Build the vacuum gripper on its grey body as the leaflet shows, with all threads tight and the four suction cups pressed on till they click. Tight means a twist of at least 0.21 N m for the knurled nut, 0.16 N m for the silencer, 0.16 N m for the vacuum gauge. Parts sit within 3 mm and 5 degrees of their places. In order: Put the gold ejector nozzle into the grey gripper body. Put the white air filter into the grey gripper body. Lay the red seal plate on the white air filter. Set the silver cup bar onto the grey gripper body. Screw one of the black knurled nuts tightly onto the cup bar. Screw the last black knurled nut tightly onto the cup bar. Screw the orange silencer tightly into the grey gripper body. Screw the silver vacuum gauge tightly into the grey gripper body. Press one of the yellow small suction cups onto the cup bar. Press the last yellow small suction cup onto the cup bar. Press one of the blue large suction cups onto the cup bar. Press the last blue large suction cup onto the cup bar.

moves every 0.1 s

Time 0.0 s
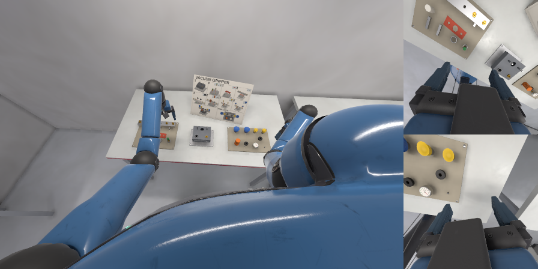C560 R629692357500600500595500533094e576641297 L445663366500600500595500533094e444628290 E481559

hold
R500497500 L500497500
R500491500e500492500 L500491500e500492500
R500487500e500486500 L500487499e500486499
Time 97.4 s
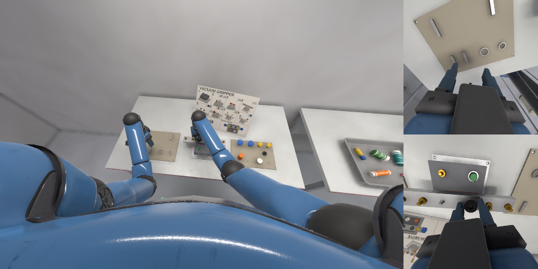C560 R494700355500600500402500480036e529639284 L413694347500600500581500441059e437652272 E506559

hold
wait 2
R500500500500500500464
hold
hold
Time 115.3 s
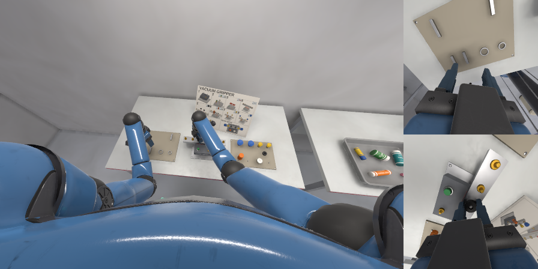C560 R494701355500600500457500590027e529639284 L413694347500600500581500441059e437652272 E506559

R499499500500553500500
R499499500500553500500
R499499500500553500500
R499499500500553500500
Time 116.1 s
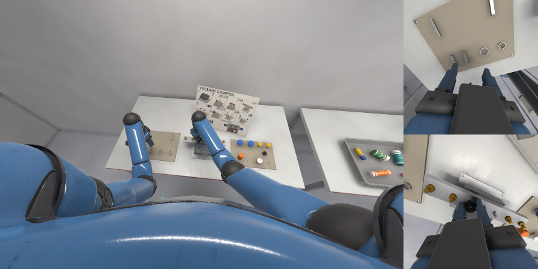C560 R494701355500600500591500541028e529639284 L413694347500600500581500441059e437652272 E506559

R500499501500555500500
R500499500500551500500
R500500499500532500500
R500500499500513500500
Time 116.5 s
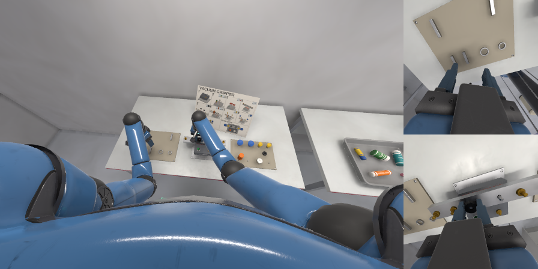C560 R494701356500600500597500476028e529639284 L413694347500600500581500441059e437652272 E506559

hold
hold
R500500499500501500510
R500500499500501500508
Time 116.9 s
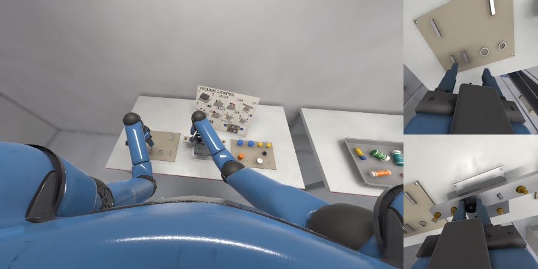C560 R494701356500600500597500474028e529639284 L413694347500600500581500441059e438652272 E506559

hold
hold
hold
hold
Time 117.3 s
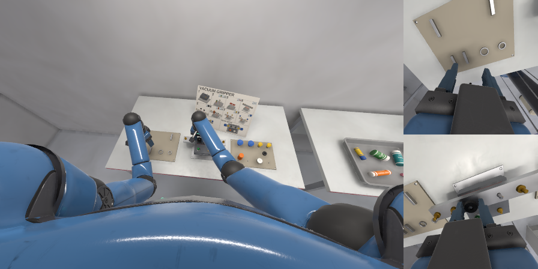C560 R494701355500600500596500473036e529639284 L413694347500600500581500441059e437652272 E506559

hold
hold
R501488500500500500510
R505478499500498500500
R521482497500491500500
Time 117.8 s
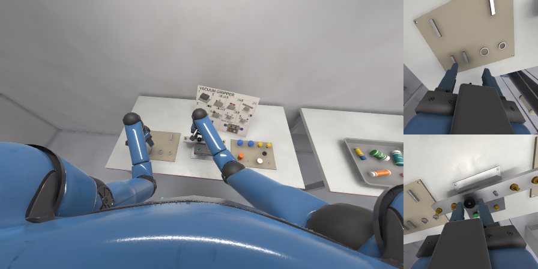C560 R496695355500600500597500476036e530640283 L413694347500600500581500441059e438652272 E506559

R538491494500485500500
R546497493500482500500
R548499494500481500500
R548500494500481500500
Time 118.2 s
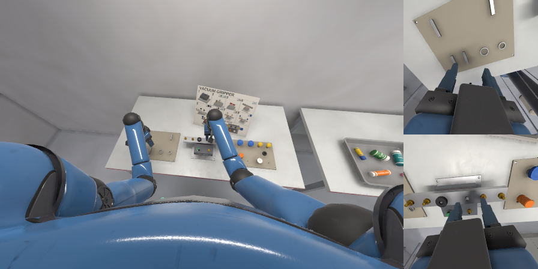C560 R516694353499600501600501503046e539645277 L413694347500600500581500441059e437652272 E506559

R547500493500481499500
R546500493500481499500
R546500493499482499500
R547500493499482499500
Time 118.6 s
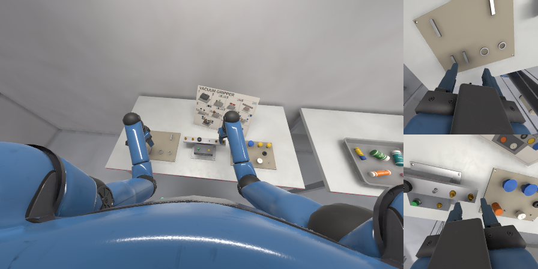C560 R534694350500600500596500528046e547648272 L413694347500600500581500441059e438652272 E506559

R547501494500481500500
R546503493500481500500
R546506493500481499500
R547509494500481499500
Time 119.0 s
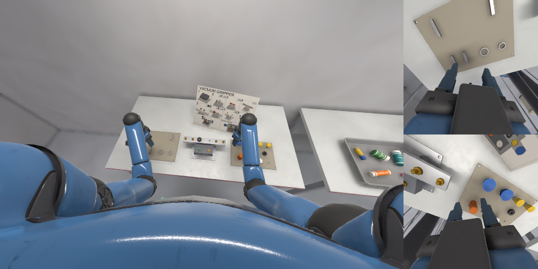C560 R557696346500600500582500557046e553650268 L413694347500600500581500441059e437652272 E506559

R547511494500481500500
R546511493500481500500
R546512493500481499500
R547512493500481499500
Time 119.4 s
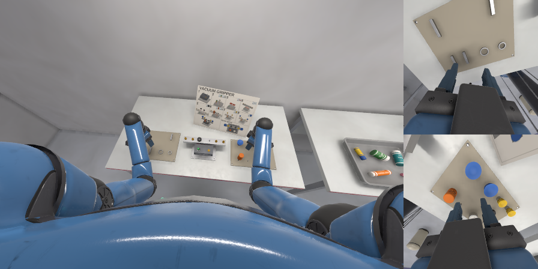C560 R577701343499600499562501578046e559650266 L413694347500600500581500441059e437652272 E506559

R547511494501482499500
R546511494501482499500
R545512494500482500500
R540510494500484500500
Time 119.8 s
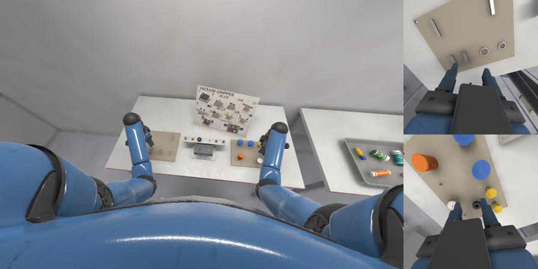C560 R598706341499600500539501592046e565649267 L413694347500600500581500441059e437652272 E506559

R533508495500486499500
R522505497500490499500
R512503498500495499500
R505501499
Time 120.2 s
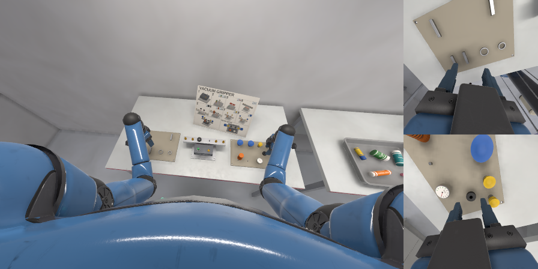C560 R606709339500600500527500596046e569648269 L413694347500600500581500441059e437652272 E506559

R502500500500499500500
hold
hold
hold
R500509500
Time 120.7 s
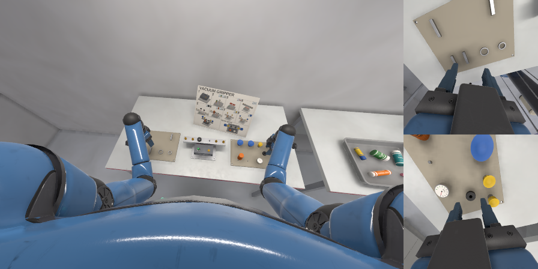C560 R607709339500600500526500596046e569648269 L413694347500600500581500441059e437652272 E506559

R500519500
R500525500
R500527500
R500521500
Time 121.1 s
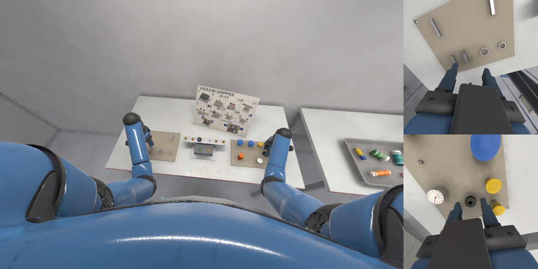C560 R607719340499600499526501596046e570648270 L413694347500600500581500441059e437652272 E506559

R500512500
R500505500
hold
R500500499
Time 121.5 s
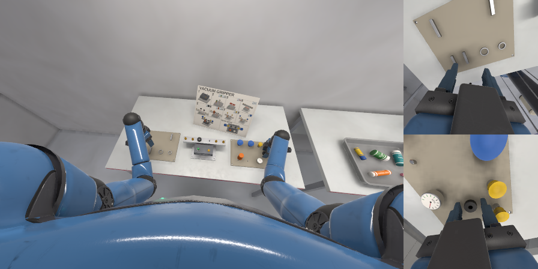C560 R607722340500600500526500596046e570647271 L413694347500600500581500441059e437652272 E506559

hold
R500500500
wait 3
R500500500500500500460
R500500500500500500460
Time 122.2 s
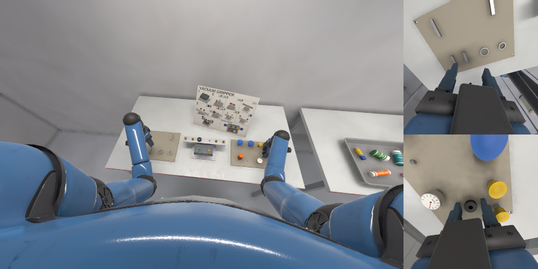C560 R607722340500600500526500596046e570647271 L413694347500600500581500441059e437652272 E506559

R500499500500500500460
R500499500500500500463
hold
hold
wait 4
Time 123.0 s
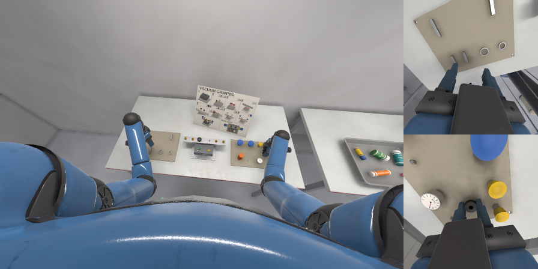C560 R607722340500600500526500596028e570647271 L413694347500600500581500441059e437652272 E506559

R500488499
R499476500
R495465501500498500500
R488459501500495500500
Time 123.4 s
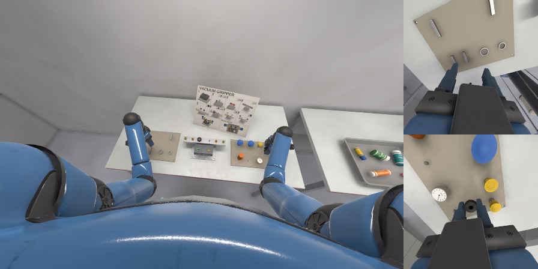C560 R605711340500600500524500597028e569648269 L413694347500600500581500441059e437652272 E506559

R473468503500490500500
R458481506500484500500
R451488507499481500500
R451488507500481500500
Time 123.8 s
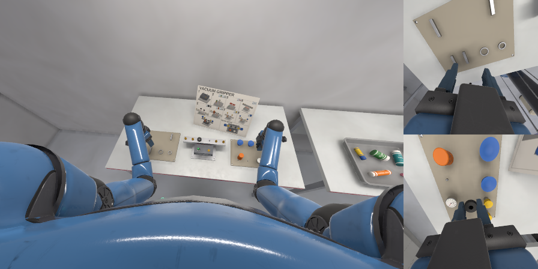C560 R587702343501600500501500600028e563650267 L413694347500600500581500441059e437652272 E506559

R452489507500481501500
R452490507500481501500
R452489507500481501500
R452489506500481501500
